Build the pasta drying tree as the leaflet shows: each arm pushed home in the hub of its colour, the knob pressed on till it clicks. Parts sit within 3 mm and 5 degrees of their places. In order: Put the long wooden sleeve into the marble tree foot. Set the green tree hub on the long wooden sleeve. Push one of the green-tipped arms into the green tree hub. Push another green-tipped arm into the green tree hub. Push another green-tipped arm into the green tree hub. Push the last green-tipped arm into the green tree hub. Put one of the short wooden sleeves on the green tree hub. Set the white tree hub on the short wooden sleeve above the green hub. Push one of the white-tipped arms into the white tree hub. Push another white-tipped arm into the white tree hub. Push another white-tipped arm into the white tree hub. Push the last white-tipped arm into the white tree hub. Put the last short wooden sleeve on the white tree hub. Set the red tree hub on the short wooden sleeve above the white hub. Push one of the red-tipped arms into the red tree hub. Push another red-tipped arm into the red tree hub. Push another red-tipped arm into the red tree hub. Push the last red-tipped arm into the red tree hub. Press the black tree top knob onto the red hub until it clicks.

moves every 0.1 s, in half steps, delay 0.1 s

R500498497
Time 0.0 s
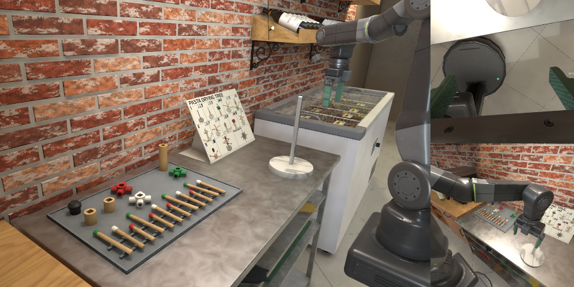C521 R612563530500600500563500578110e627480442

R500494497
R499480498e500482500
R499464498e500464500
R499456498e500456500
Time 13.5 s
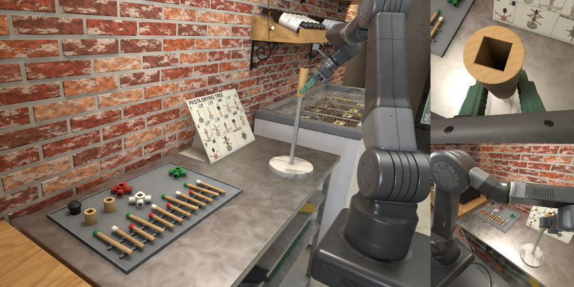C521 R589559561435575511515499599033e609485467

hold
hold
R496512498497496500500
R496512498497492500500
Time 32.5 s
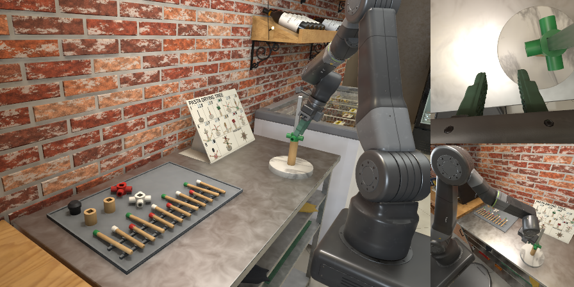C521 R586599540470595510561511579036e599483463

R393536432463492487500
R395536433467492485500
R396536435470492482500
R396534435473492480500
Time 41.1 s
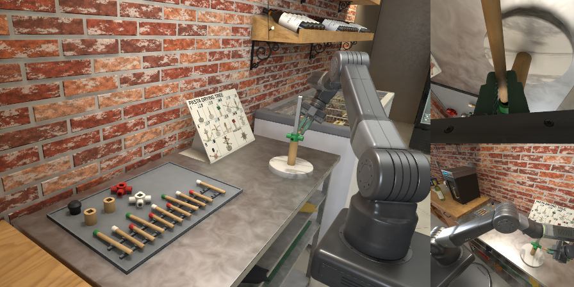C521 R600608579452585479581534452011e610527504

hold
hold
R499500491
R495500486
R493498483
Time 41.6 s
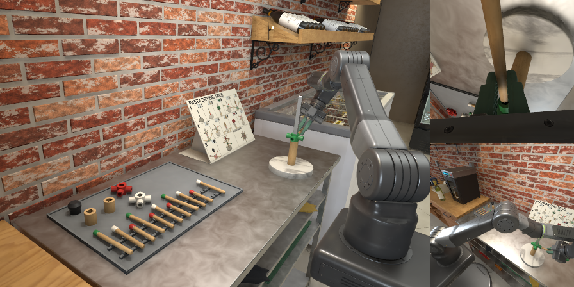C521 R600609578452585479581534452011e610526504

R491498481
R490498480
R491498481
R492498486
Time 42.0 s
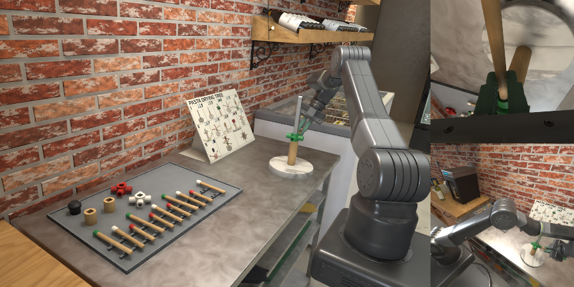C521 R598609574452585479581534452011e609522502

R495498489
hold
hold
R498498494500500500516
hold
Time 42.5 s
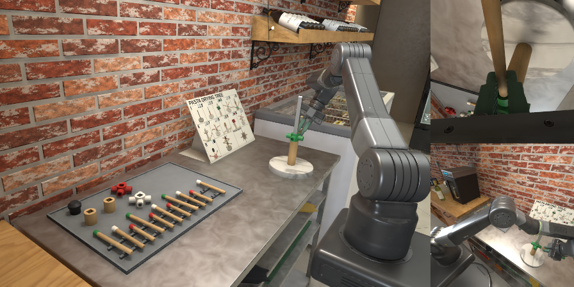C521 R598609573452585479581534452011e609520501

hold
hold
hold
hold
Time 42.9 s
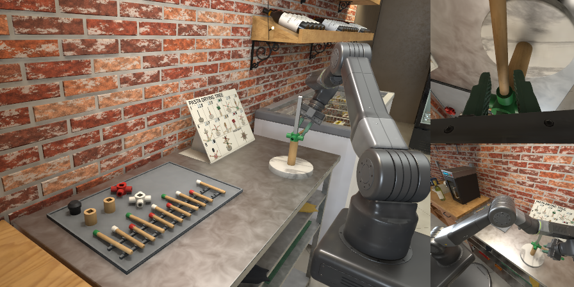C521 R597608573452585479581534452027e608520501

hold
R502498499
hold
hold
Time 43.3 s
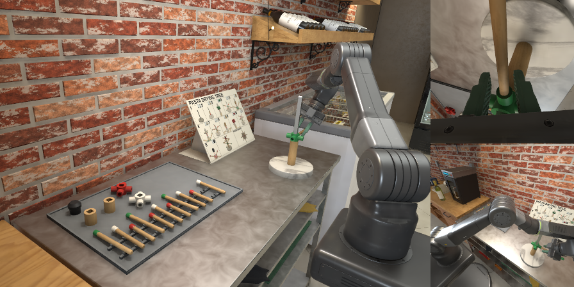C521 R597609573452585479581534452027e608520501

hold
R508482501
R517468503
R518462504502496499500
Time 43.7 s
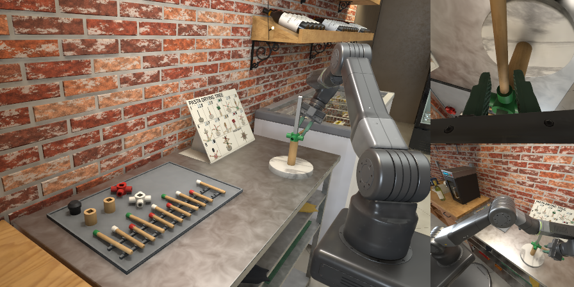C521 R599606574452585479581534452027e609520501

R510466503502492496500
R493464500502480489500
R472460498504466482500
R439462495506454481500
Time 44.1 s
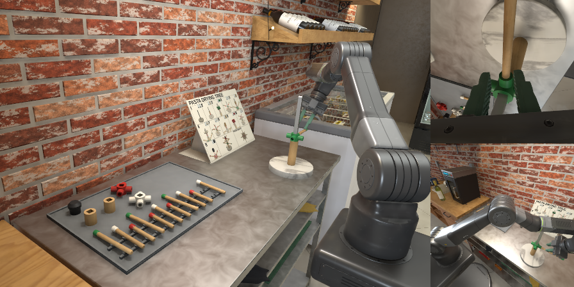C521 R599599575459588476587530462027e608520500

R412468487505446484500
R397484471498446487500
R396500452492450489500
R401512436486458491500
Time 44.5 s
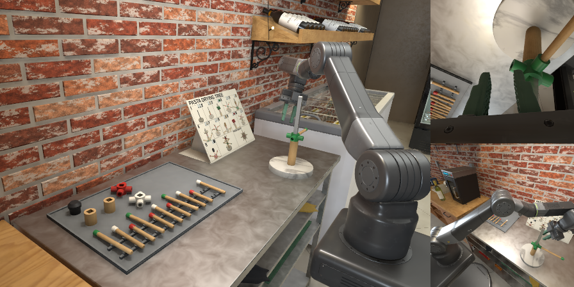C521 R580594571481592465598520498027e593520500

R408516424483466490500
R413522415480472490500
R417524410480474490500
R420524407480476490500
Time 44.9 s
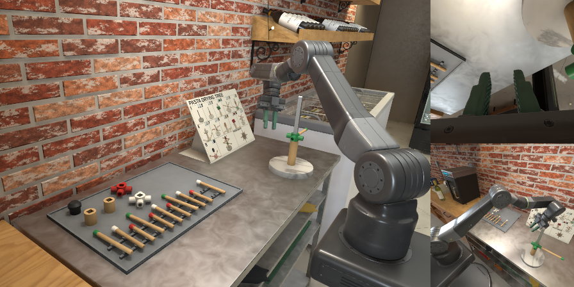C521 R560598555498587451597513521027e577520496

R423524408482478489500
R425524406485478489500
R425526406487478489500
R425526406490480493500
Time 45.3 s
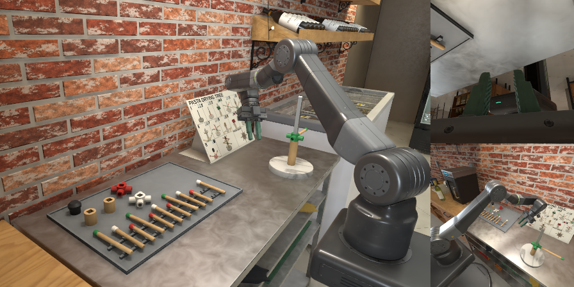C521 R544604535515580442593509536027e563519489

R426526408493480493500
R426526408494478492500
R424528409495478494500
R424528409499478496500
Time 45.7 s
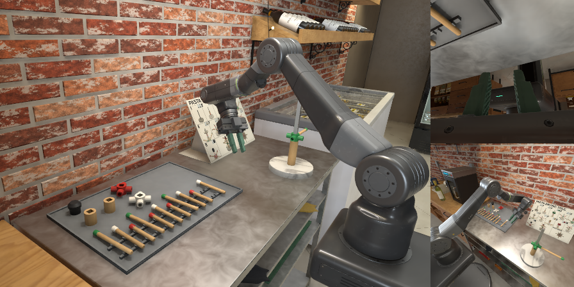C521 R527610515529575441586505550027e549518480

R427528410502478499500
R425528411503478500500
R425530411504478499500
R424534412507478503500
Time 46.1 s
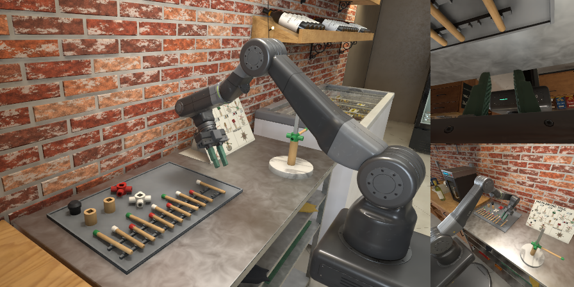C521 R511617496540575448577503564027e536519469

R427534412506478505500
R430534417507480507500
R436534425509482506500
R447530440509484506500
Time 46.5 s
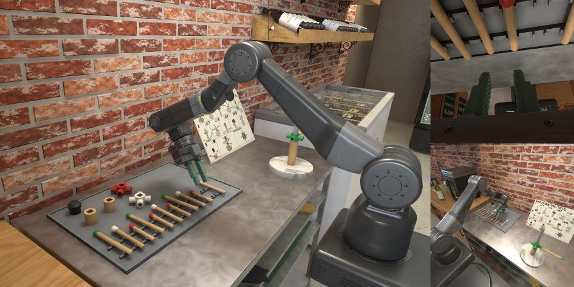C521 R494626476546580460564501576027e523522452

R460526455506488505500
R474520472504492505500
R487514482502496503500
R494506492502498503500
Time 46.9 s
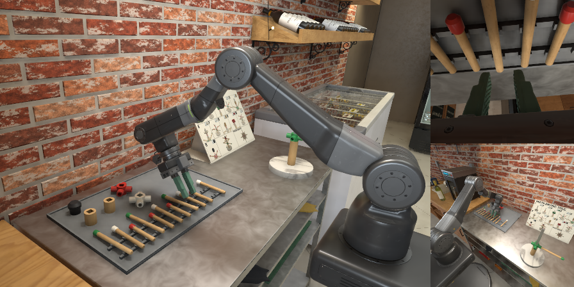C521 R487630470546582466559500581027e519524446

hold
hold
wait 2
R503498500
R504498502
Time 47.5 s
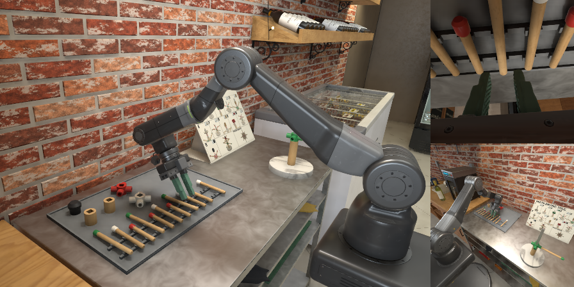C521 R487631469546583467559500581027e518524445

hold
hold
hold
R503520500
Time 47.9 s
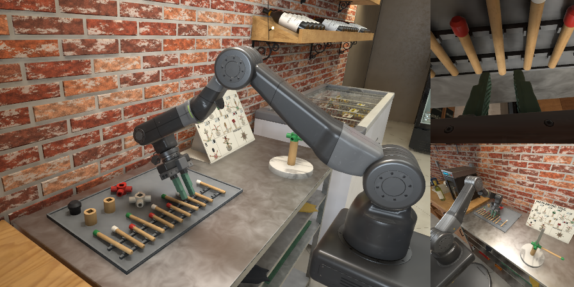C521 R487631469546583467559500581027e519524446

R503540500
R502546499
R502540499
R502524499
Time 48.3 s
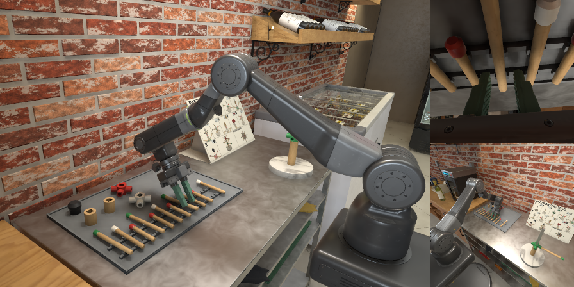C521 R487639469546583467559500581027e516529447

hold
hold
R503498500500500500474
hold
hold
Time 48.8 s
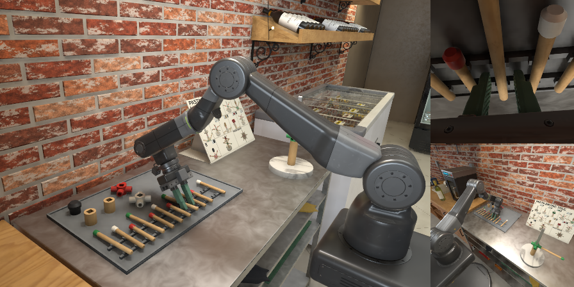C521 R487641469546583467559500581027e516530447

hold
R502496499
R502484499
R502470499
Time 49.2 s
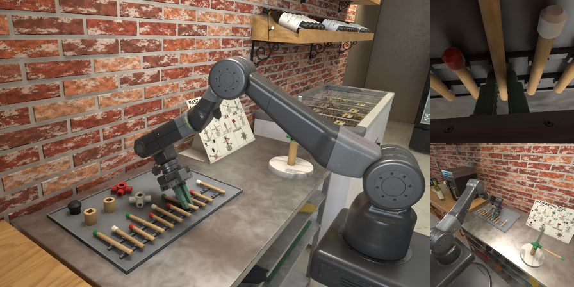C521 R487640469546583467559500581011e516529447

R503460500
R503458500
R503466500
R502480499
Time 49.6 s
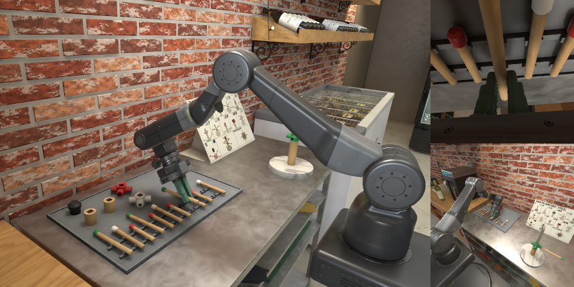C521 R487632469546583467559500581011e518524446

R502490499
hold
hold
hold
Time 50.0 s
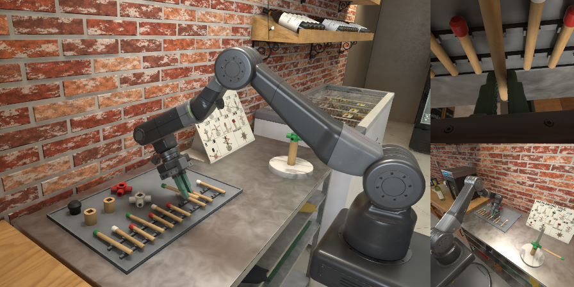C521 R487631469546583467559500581011e519524446

R514492505502510499500
R529484513502522499500
R553478528503536498500
R574476540505548496500
R592476549505556494500
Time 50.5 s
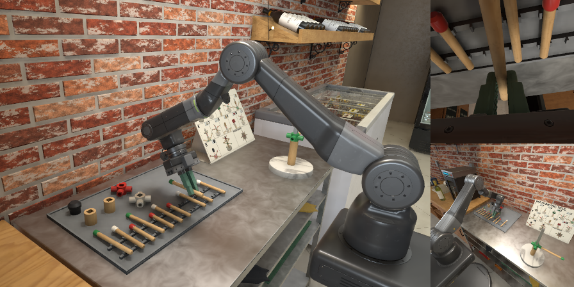C521 R493628472541583462570498571011e523519449

R603476554506560491500
R608478557506564488500
R608480557506564488500
R607484558507564490500
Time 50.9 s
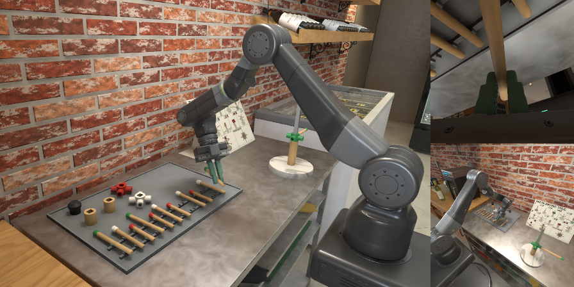C521 R514623484526582450594490533011e539509461

R608484560509564491500
R608484560509566491500
R608484560510566493500
R606484561510568493500
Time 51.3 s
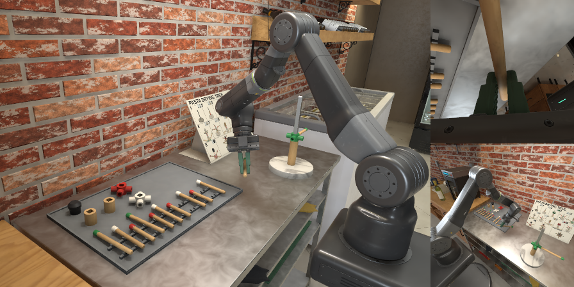C521 R537620497506584446597483484011e558502471

R605484562511568495500
R605484562511568495500
R605484562513568493500
R603484564514568495500
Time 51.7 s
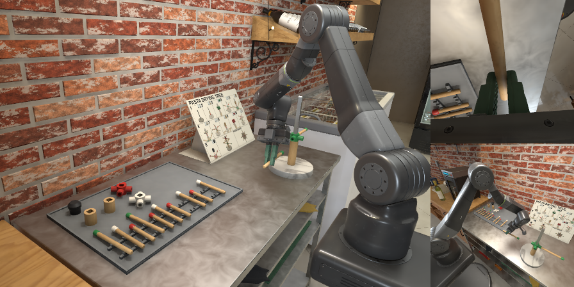C521 R559617511484588455576482438011e578496475

R603484564515566497500
R604486565513566498500
R603484566513568498500
R598484567514568499500
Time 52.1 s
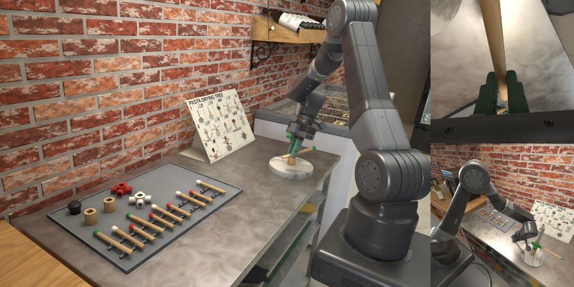C521 R582614525468592476535488407011e595492476

R591484565515568504500
R580484566513566508500
R566484563511564509500
R544486554510556510500
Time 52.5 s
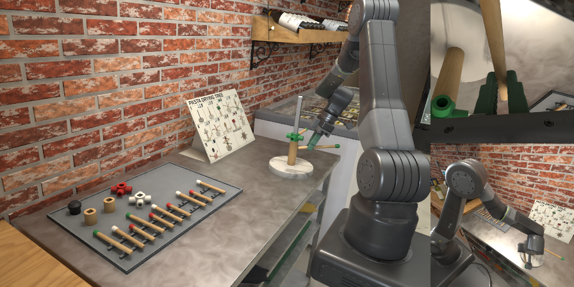C521 R603611542460591507480498402011e610490474

R526488543508546511500
R511492529505532511500
R503494518503520508500
R500496507502510503500
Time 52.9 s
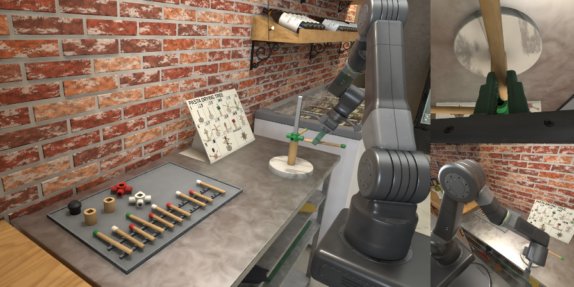C521 R608609550457588523453500412011e613490474

hold
hold
R499500498
hold
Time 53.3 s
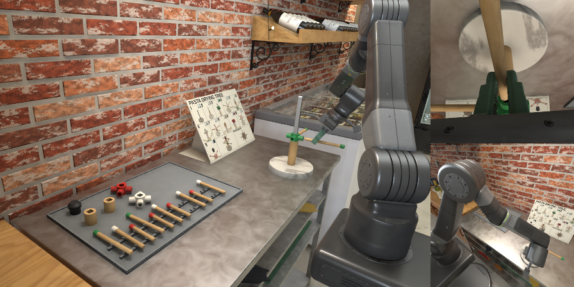C521 R609608551457587526449500414011e613490474

R498500497
R495500496
hold
hold
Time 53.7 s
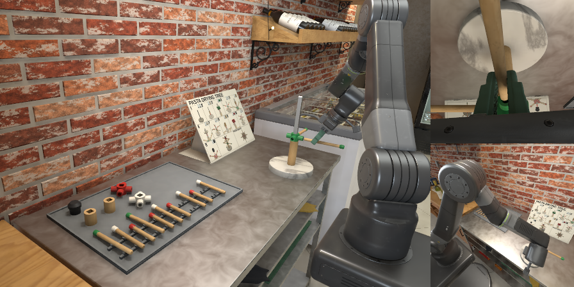C521 R608609551457587525449500414011e613490474

hold
R493498500
R485498503
R480498507
R480498510
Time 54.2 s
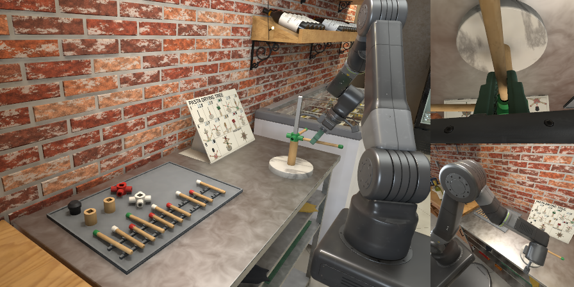C521 R607609552457587525449500414011e612490474

R481500509
R486498505
R491498501
hold
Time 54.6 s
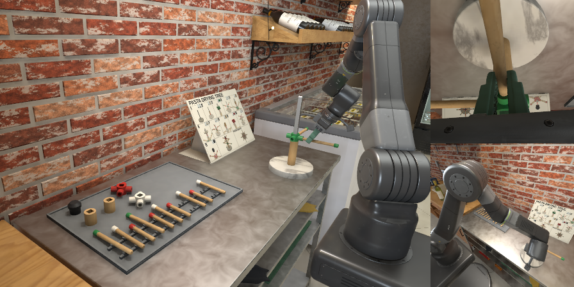C521 R603609554457587526449500414011e610491475

hold
R497500500
R499500498501500502515
hold
hold
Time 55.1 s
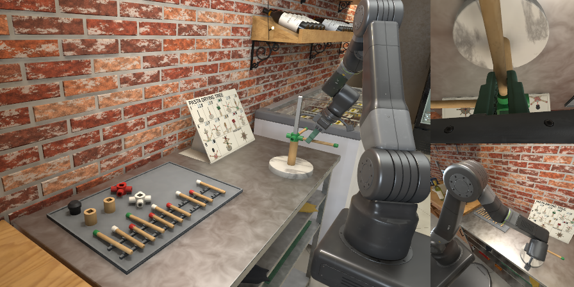C521 R603609554457586526449500414011e611491475

hold
R499498498
hold
hold
hold
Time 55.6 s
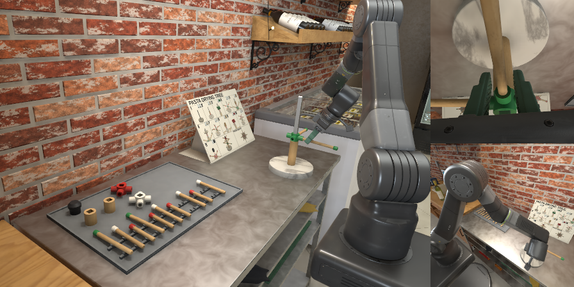C521 R603609554457586526449500414026e610491475

hold
hold
R500496497
hold
R500498497
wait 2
R507482493
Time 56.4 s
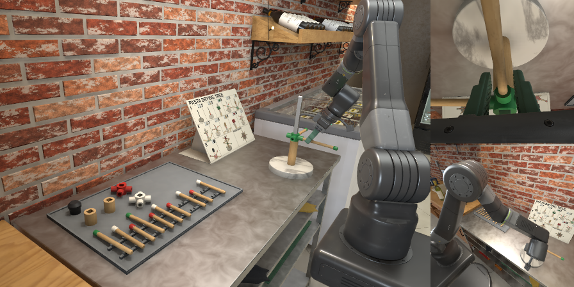C521 R603609554457586526449500414026e611491475

R515468489
R514462485502496499500
R507466483502492496500
R486466473505480494500
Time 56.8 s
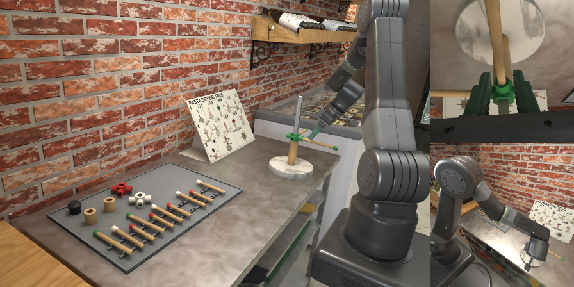C521 R605602551457587526451502413026e611487470

R462470461507466490500
R434478444503452490500
R414490426497442490500
R404502419493438493500
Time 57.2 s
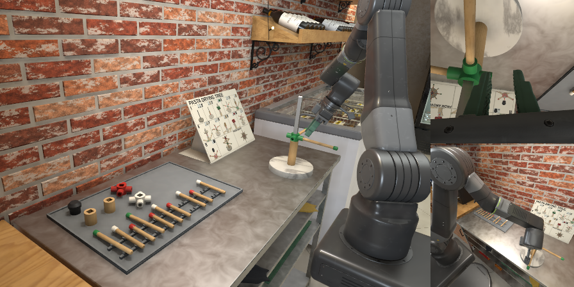C521 R595597542457589516477506403026e607483465

R399510415488438497500
R400516417485438496500
R400518417485440496500
R400520417484440499500
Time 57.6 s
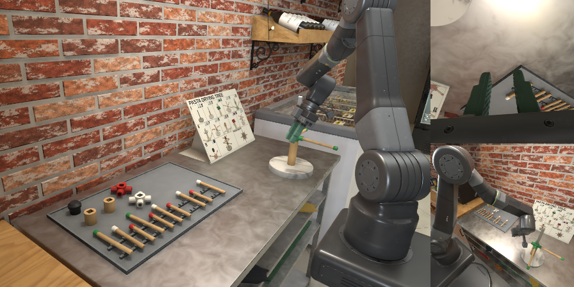C521 R574600525459591489523498403026e597483463

R402520416483440500500
R404520416483442500500
R406520418486442501500
R407520419487440502500
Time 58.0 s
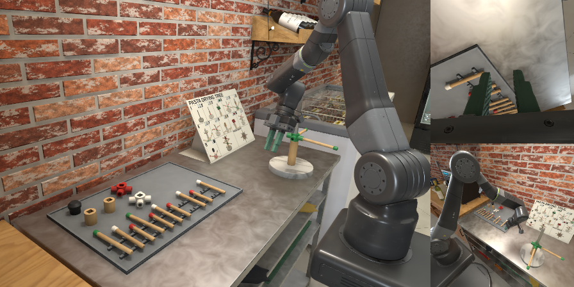C521 R553604507471588462562487423026e584486464

R405520421487442502500
R407522419488442501500
R408522421488442501500
R409520423490444503500
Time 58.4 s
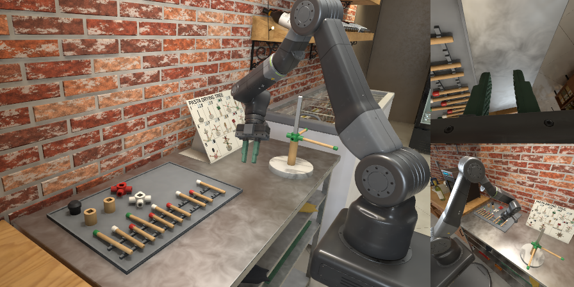C521 R531610488495583445591481463026e561493463

R409520425491444504500
R410520424492446506500
R409522425492446506500
R409522425493448507500
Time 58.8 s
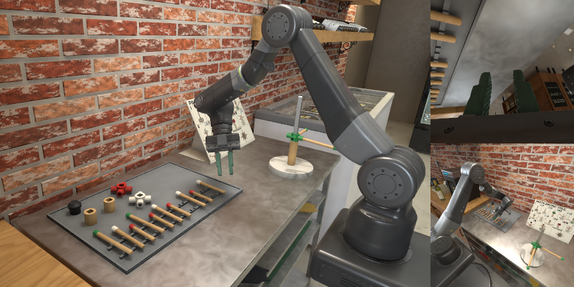C521 R513614474513580442599483499026e548499458

R408524428494448509500
R409524430494450509500
R408524428497450510500
R407526429498450511500
